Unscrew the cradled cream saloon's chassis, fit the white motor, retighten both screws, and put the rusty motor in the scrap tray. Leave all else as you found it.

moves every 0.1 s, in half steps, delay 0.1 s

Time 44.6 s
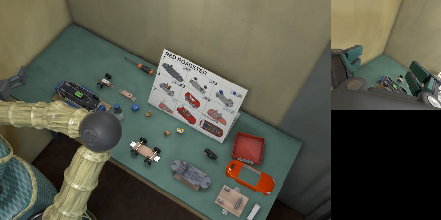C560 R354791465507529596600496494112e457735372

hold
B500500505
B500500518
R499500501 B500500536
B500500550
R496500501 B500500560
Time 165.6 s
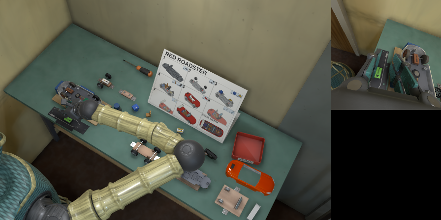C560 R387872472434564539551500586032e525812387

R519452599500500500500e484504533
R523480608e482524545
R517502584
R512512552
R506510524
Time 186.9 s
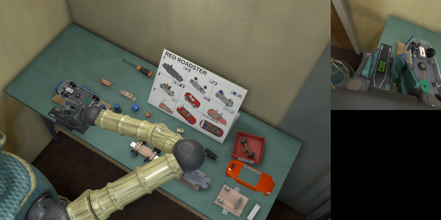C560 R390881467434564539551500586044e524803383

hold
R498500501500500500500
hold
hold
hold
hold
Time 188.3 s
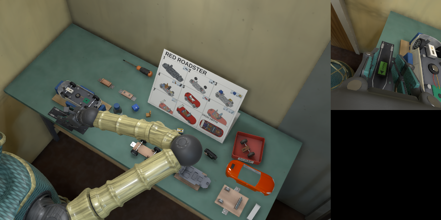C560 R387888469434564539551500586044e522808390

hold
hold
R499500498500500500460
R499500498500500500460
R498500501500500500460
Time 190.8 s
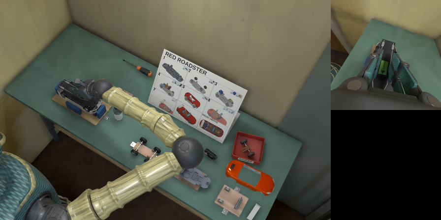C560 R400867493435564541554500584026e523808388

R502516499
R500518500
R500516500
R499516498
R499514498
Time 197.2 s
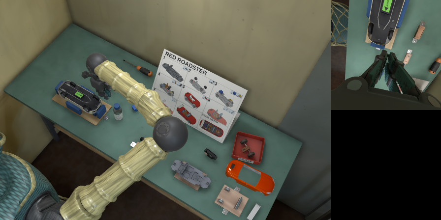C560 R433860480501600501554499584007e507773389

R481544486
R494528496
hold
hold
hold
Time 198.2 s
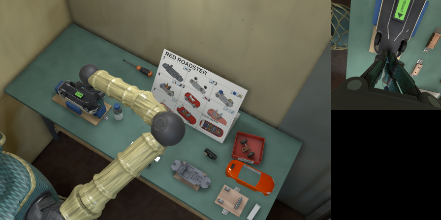C560 R426873477500600500554500584007e505776395

R498514501
R500508500
hold
hold
R500502500500500500512
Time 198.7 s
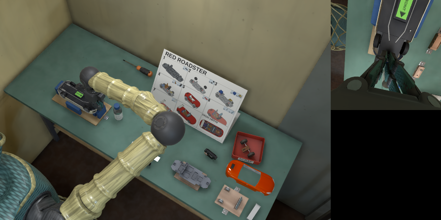C560 R426876477500600500554500584007e505777396

hold
hold
hold
hold
hold
R501482502
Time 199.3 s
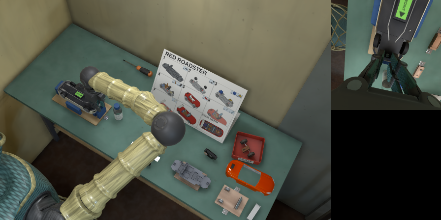C560 R426876477499600500554500584019e505777396

R510460507
R539452533
R569462559
R593484577
R597502582
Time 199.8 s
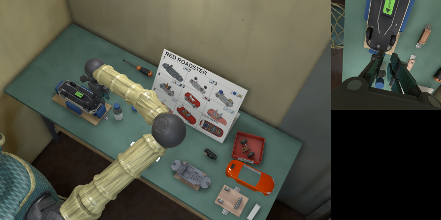C560 R434867484499600500554500584019e506776394

R589524574
R576546565
R556568548
R533578529e508548523
R515572513
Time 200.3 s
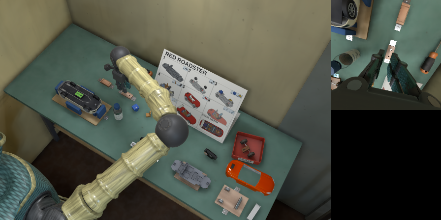C560 R456876503499600500554501584019e509787399

R503556503
R500528500
R497510499
hold
hold
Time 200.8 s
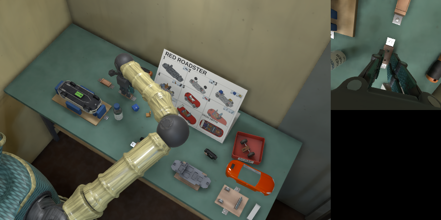C560 R458888505499600500554500584019e510793402

R495508504
R490518507
R492522506
R496520502
hold
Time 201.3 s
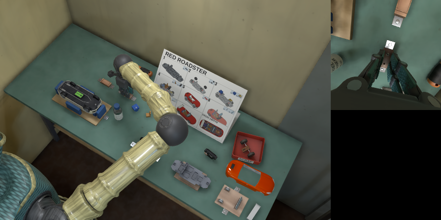C560 R457891506500600500554500584019e509794404

R500504500
hold
hold
R500502500
R500500500500500500481
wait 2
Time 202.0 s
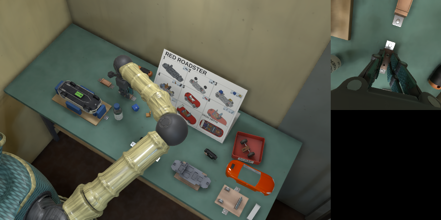C560 R457892505500600500554500584017e509795404

hold
hold
hold
R498480501
R497454499
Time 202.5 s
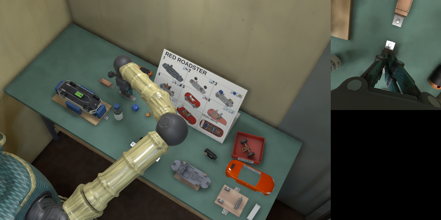C560 R457892506500600500554500584007e509795404

R487420499
R471400498
R440408498
R410430498
R389458496
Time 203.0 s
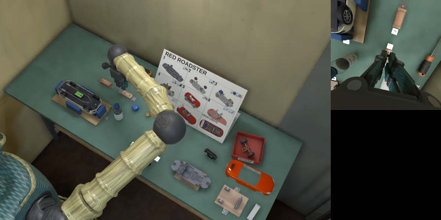C560 R450872505500600501554500584007e506785402

R379482494
R378494496
R377498497
R374498496
R376496495
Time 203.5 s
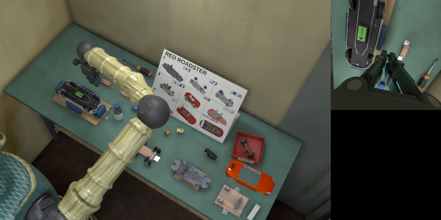C560 R418866504500600500554500584007e491777414

R379496494
R387500495
R418510497
R454518499
R482512499
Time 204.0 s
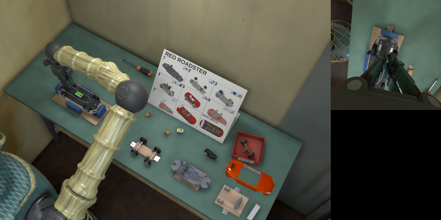C560 R387867503501600500554499584007e473774426

R496504500
hold
hold
R498514505
R493526510
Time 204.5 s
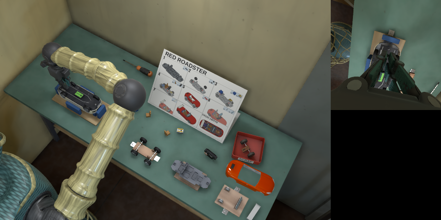C560 R385868503500600500554500584007e472774427

R493530510
R496524506
R498520501
R498516501
hold
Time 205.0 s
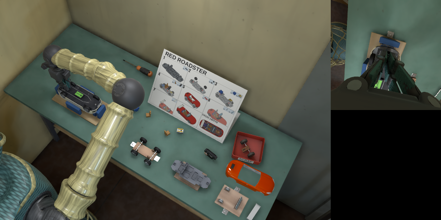C560 R384875505500600500554500584007e470778430

hold
R500508500
R500504500
hold
R502504499
R500504500
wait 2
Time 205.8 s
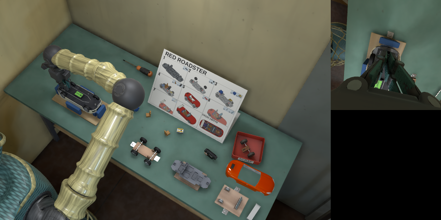C560 R384875505500600501554500584007e470778430

hold
R499504498
hold
hold
R501504497
hold
R502504499
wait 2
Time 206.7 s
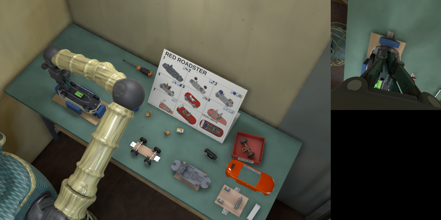C560 R384875505499600501554500584007e471778430

R500504500
hold
R500508500
R500510500
hold
R500510500
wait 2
R500508500
R500504500
R502504499
R503504501
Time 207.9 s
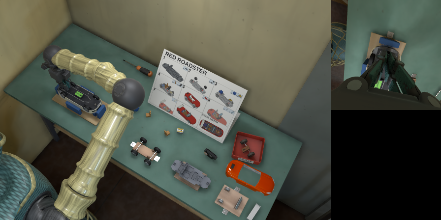C560 R384875505499600501554500584007e470778430

hold
R501504502
R498504501
hold
R497504499
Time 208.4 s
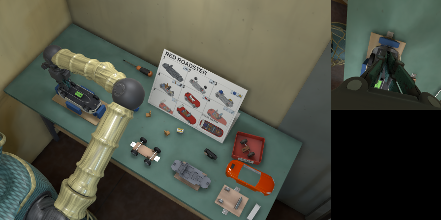C560 R384875505500600500554500584007e470778431

hold
R497504497
hold
hold
R498504496
hold
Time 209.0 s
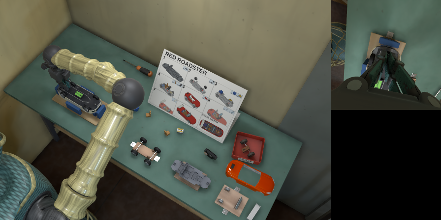C560 R384875505500600501554499584007e470778430

R500504496
hold
R503504497
hold
R504506498
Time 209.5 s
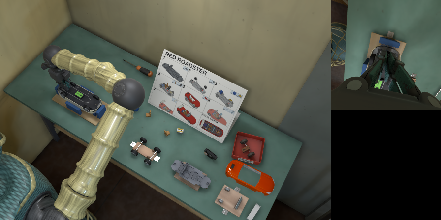C560 R384875505499600501554499584007e471777430

R503506501
hold
R503504503
R502504504
R500506500
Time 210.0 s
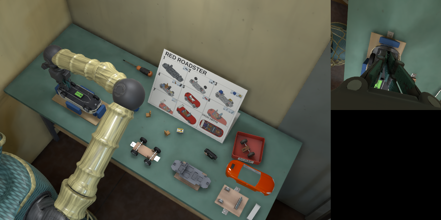C560 R384875505499600500554500584007e471778430

R497506499
R499508498
R499510498
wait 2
R501496497
R502480495
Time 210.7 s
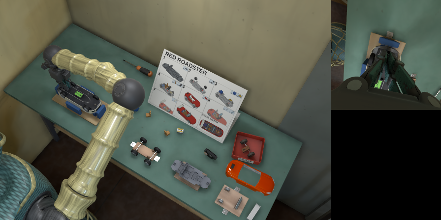C560 R384875505499600501554499584007e471778430

R506468493
R512464493
R511478495
R509494496
hold
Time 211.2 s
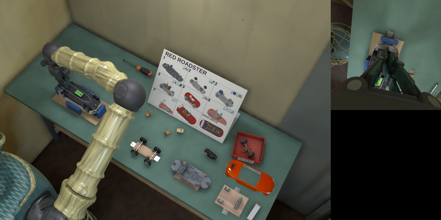C560 R385868504499600501554500584007e472775428

R507502495
hold
R505508496
R504512498
R504516498
R502516499
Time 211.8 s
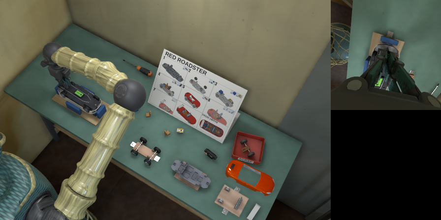C560 R384870504499600501554500584007e472776428

R500516500
R500514500
R498514501
R498512501
hold
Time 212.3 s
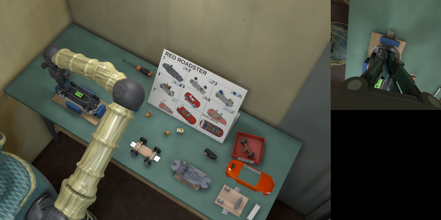C560 R384874504500600500554500584007e471777430

R498502501
hold
hold
hold
hold
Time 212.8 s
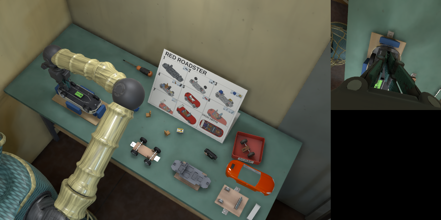C560 R384874505500600500554500584007e471778430

hold
R498500501
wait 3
R500504500
R500508500
hold
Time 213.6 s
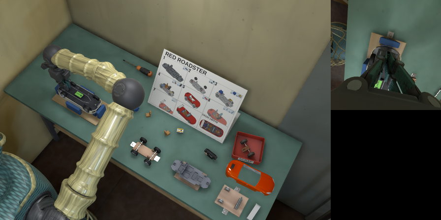C560 R384875505500600500554500584007e470778430

hold
R499500498
hold
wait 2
R500502500
R500504500
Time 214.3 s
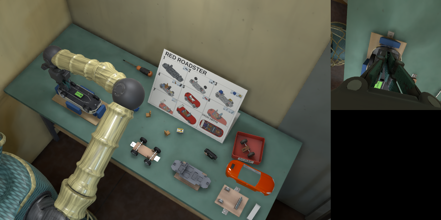C560 R384875505500600500554500584007e470778431

R500504500
hold
hold
R500502500501500502511
hold
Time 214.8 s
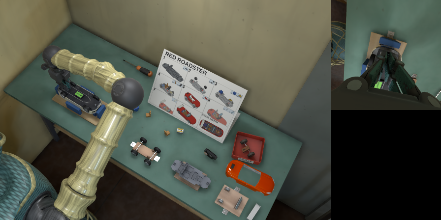C560 R384876505500600500554500584007e470778431

hold
hold
hold
hold
R500486500
R507466501500500500540
